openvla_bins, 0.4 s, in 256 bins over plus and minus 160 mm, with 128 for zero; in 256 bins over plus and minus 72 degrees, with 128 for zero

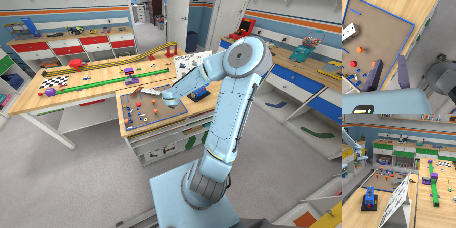R 34 -65 748, 18 10 98, 87 44 -20, 36. Base. Camera 699, 0 -66 -75

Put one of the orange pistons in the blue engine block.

65 137 168 140 130 109 127 128 128 128
